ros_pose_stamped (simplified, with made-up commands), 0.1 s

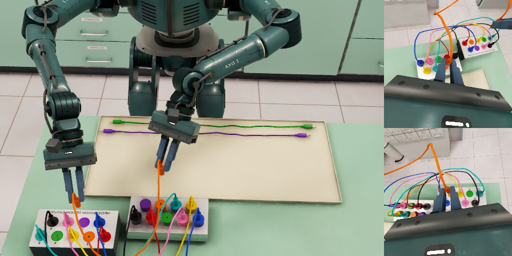R 750 -170 200, 65 14 -75, 20 -98 -1, 12. L 655 22 210, 61 -26 -75, -40 -91 -1, 12. Base. Camera 1361 128 1114, -68 -3 -74, -5 100 0
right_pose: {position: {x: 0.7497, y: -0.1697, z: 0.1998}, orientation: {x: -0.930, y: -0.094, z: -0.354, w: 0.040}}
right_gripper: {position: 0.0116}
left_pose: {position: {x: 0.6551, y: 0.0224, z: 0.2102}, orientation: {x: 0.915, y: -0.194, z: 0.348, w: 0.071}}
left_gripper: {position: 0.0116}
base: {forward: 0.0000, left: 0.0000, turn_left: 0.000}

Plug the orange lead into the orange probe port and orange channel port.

right_pose: {position: {x: 0.7493, y: -0.1654, z: 0.1973}, orientation: {x: -0.930, y: -0.089, z: -0.354, w: 0.039}}
right_gripper: {position: 0.0000}
left_pose: {position: {x: 0.6533, y: 0.0193, z: 0.2082}, orientation: {x: 0.915, y: -0.192, z: 0.348, w: 0.071}}
left_gripper: {position: 0.0000}
base: {forward: 0.0000, left: 0.0001, turn_left: 0.000}
